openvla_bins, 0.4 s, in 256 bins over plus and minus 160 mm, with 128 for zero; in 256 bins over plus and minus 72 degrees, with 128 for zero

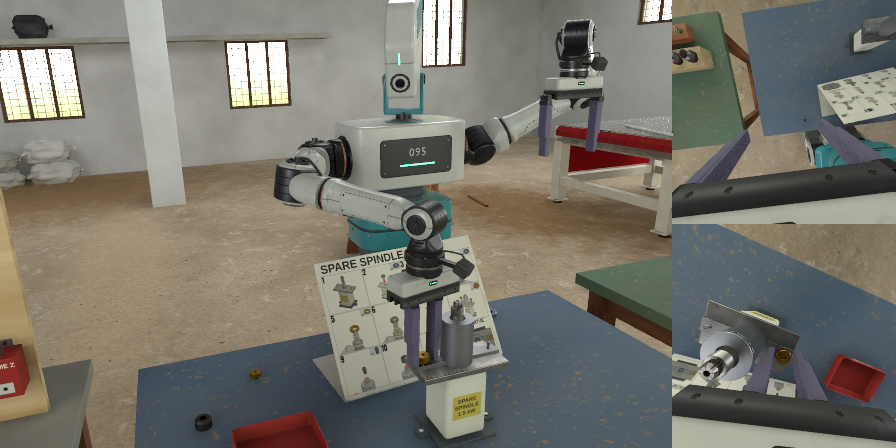R 159 241 969, 3 96 29, -85 18 -49, 34. L 555 -180 1264, 4 96 29, -94 13 -31, 128. Base. Camera 689, -4 -96 -29

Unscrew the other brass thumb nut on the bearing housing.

128 128 128 131 214 153 68 128 128 128 128 128 128 255 128 128 128
